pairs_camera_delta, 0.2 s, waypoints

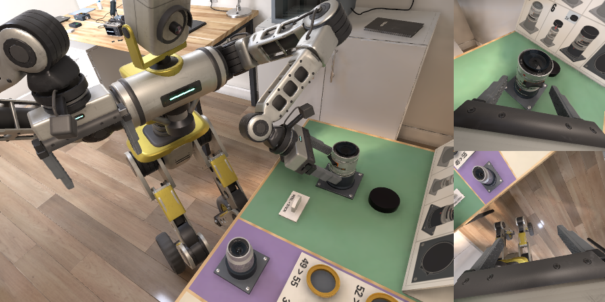R -210 20 498, 12 74 67, -81 46 -37, 110. L 245 30 695, 88 39 28, -7 68 -73, 86. Base. Camera 1376, -12 -74 -66

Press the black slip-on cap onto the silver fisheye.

R: position x=+0 y=+0 z=+0 | L: position x=-27 y=-13 z=-10 rotation rx=+0.2 ry=-0.2 rz=+0.9 | base forward=+0 left=+0 turn_left=+0.0
